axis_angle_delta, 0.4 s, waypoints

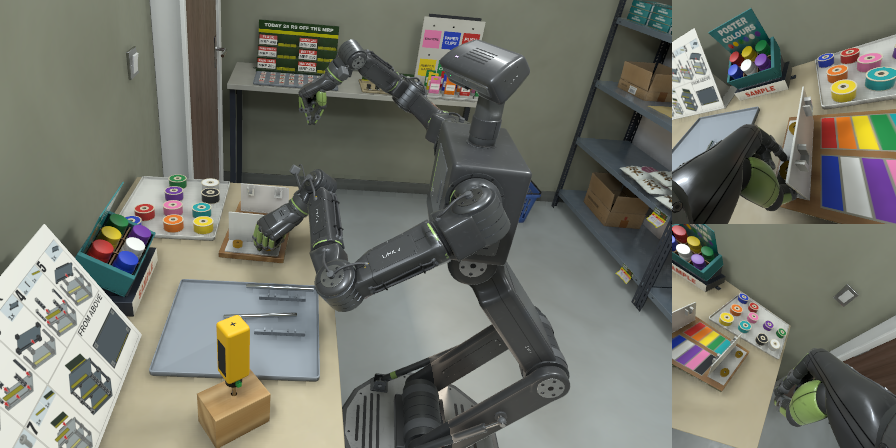R 449 -326 1121, -1 1 -100, 100 1 -1, 0, tips 14 38 123, 19 49 125, 7 44 69, -10 41 61, -21 40 55. L 504 9 889, 14 -20 -97, -83 -56 0, 19, tips 15 -23 125, 15 -71 125, 6 -44 74, -10 -40 66, -21 -39 60. Base. Camera 303 1178 1652, 2 -87 -50, -99 -8 9

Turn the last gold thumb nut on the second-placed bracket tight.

right position: 0.0 0.0 0.0; thumb: 0.1 0.3 -0.1; index: 0.0 0.1 0.0; middle: 0.0 0.0 0.0; ring: 0.0 0.0 0.0; little: 0.0 0.0 0.0
left position: 0.0 0.1 0.0; rotation: 0.33 0.12 -0.94 0.1; gripper: 0.0; thumb: 0.0 -0.6 -0.1; index: 0.0 0.6 0.0; middle: 0.0 0.0 -0.1; little: 0.0 0.0 0.0
base: 0.0 0.0 0.0
